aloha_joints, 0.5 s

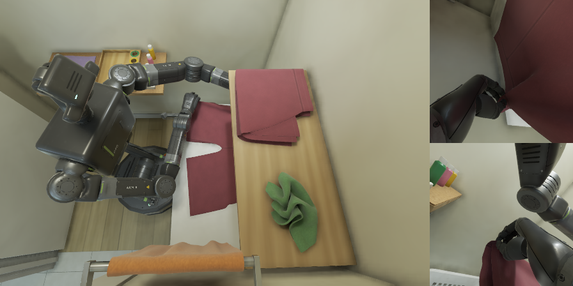R joints 59 -14 -89 81 44 -18 8, 273 383 48, -1 63 -78, -1 78 63, 0, tips 19 50 120, 22 59 126, 4 51 123, -13 51 122, -28 52 109. L joints 73 43 -63 59 79 -43 -59, 715 361 44, 43 31 -85, -57 82 0, 0, tips 17 -47 121, 23 -62 126, 4 -61 125, -12 -55 122, -28 -57 109. Torso joints 209. Base. Camera 529 -230 987, -7 38 -92, 97 23 3
[1.280, 0.752, -1.096, 1.026, 1.375, -0.750, -1.022, 0.00, 0.017, -0.047, 0.121, 0.023, -0.062, 0.126, 0.004, -0.061, 0.125, -0.012, -0.055, 0.122, -0.028, -0.057, 0.109, 1.024, -0.241, -1.552, 1.418, 0.762, -0.317, 0.136, 0.00, 0.019, 0.050, 0.120, 0.022, 0.059, 0.126, 0.004, 0.051, 0.123, -0.013, 0.051, 0.122, -0.028, 0.052, 0.109, 0.209, 0.000, 0.000, 0.000]

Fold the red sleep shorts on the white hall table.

[1.319, 0.761, -1.149, 1.099, 1.301, -0.726, -0.914, 0.00, 0.020, -0.072, 0.106, 0.020, -0.040, 0.116, 0.005, -0.051, 0.121, -0.012, -0.055, 0.122, -0.028, -0.057, 0.109, 1.066, -0.196, -1.492, 1.531, 0.729, -0.442, 0.214, 0.00, 0.020, 0.075, 0.105, 0.020, 0.037, 0.116, 0.005, 0.046, 0.120, -0.013, 0.051, 0.122, -0.028, 0.052, 0.109, 0.208, 0.000, 0.000, 0.000]
